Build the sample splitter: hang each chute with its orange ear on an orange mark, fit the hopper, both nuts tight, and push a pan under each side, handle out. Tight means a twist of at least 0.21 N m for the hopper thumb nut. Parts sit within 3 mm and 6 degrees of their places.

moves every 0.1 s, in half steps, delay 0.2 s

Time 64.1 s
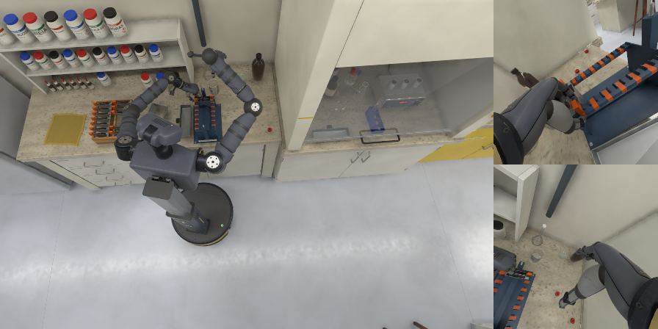C570 R458805502500600500518500598096t515488623i521606624m504606625r487607622l472604602e508794431 L417888506516598486401517502023t515479624i515427625m506456574r490460566l479461559e331852460

hold
Li500501500m500500501
Lt500503500i500497500
L499492498i500496500
L501482497i500496500
L502474499
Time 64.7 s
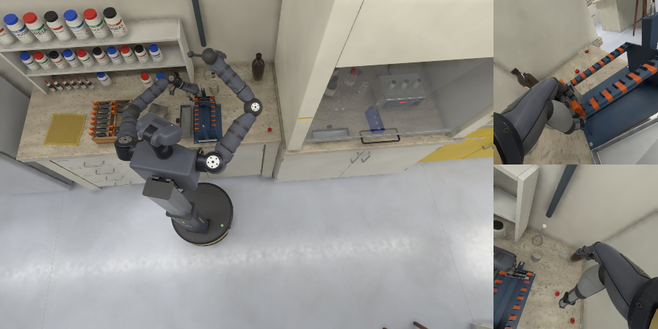C570 R458805502500600500518500598096t515488623i521606624m504606625r487607622l472604602e508794431 L417888506516598486401517502023t515480624i515427626m507456574r490460566l479461559e331852460

L500472500
L499474498
L499478498i500501500
L500488500
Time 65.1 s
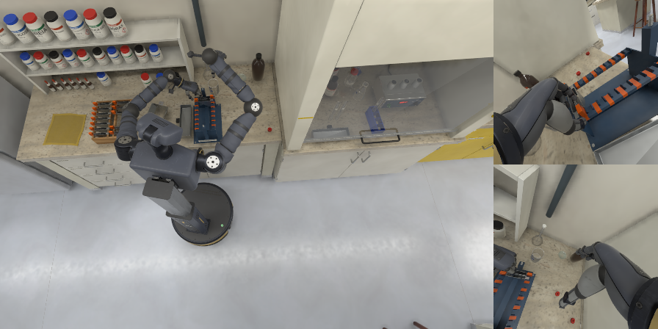C570 R458805502500600500518500598096t515488623i521606624m504606625r487607622l472604602e508794431 L417882505516598486401517502027t515482624i515424626m507456575r490460566l479461559e330850461

hold
hold
hold
hold
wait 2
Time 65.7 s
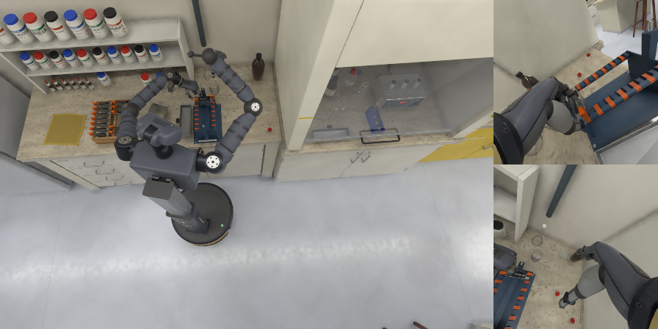C570 R458805502500600500518500598096t515488623i521606624m504606625r487607622l472604602e508794431 L417880505516598486401517502027t515482624i515424626m507456575r490460566l479461559e330849461

L499488498e498488505
L497476499
L492458502500496500500
L483450501500490500500
L460464505501476502500
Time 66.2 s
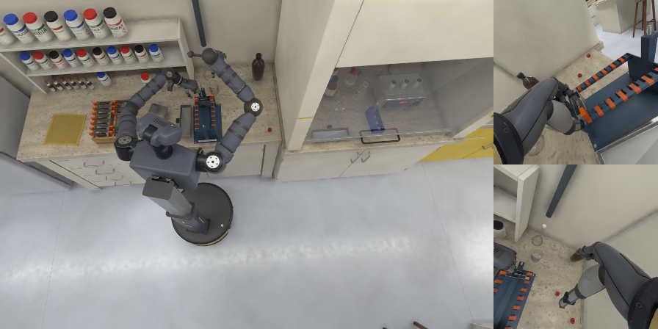C570 R458805502500600500518500598096t515488623i521606624m504606625r487607622l472604602e508794431 L417877505516598486401517501027t515482624i515424626m507456575r490460566l479461559e330847461

L433490513501462502500
L408506525501450502500
L391510535502440504500e401490453
L380510542502436504500e407482450
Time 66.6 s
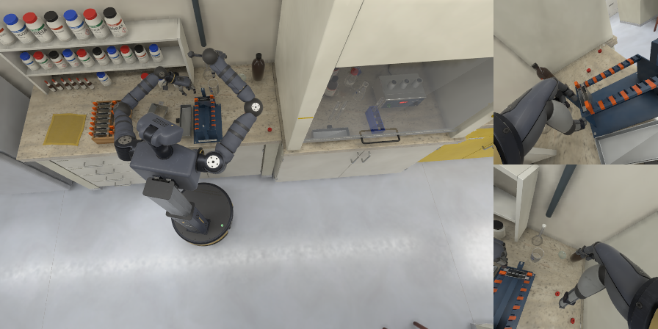C570 R458805502500600500518500598096t515488623i521606624m504606625r487607622l472604602e508794431 L407871507518598491403516481027t515482624i515424626m507456575r490460566l479461560e320845459

L379512544500434504500
L381512543500434504500
L384512540500434504500
L385512533500434504500
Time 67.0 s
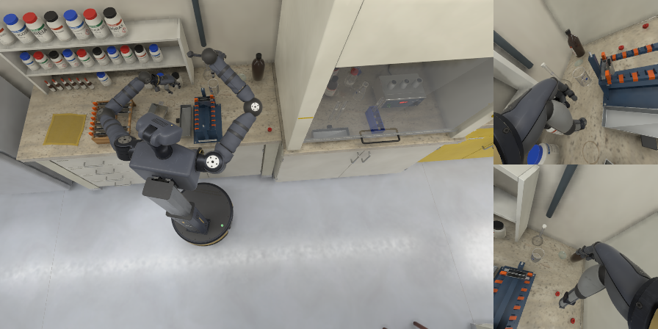C570 R458805502500600500518500598096t515488623i521606624m504606625r487607622l472604602e508794431 L381874517517599499422513438027t515482624i515424626m507456575r490460566l479461560e301842448

L386514526498434505500
L388512516498432505500
L392512505498432505500
L397512492497434503500
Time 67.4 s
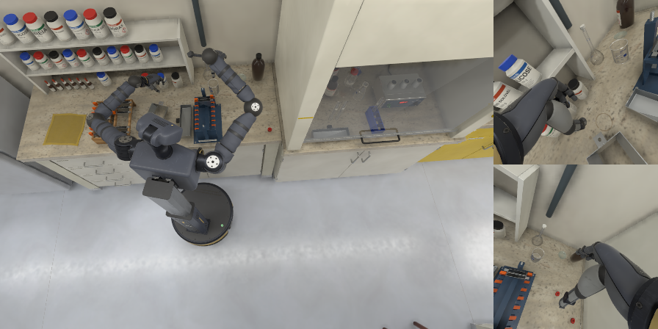C570 R458805502500600500518500598096t515488623i521606624m504606625r487607622l472604602e508794431 L356877523512599506460511409027t515482624i515424626m507456575r490460566l479461560e289839439

L401510481497434503500
L404512469495432504500
L409512456495432502500e474478468
L412512443495434502500
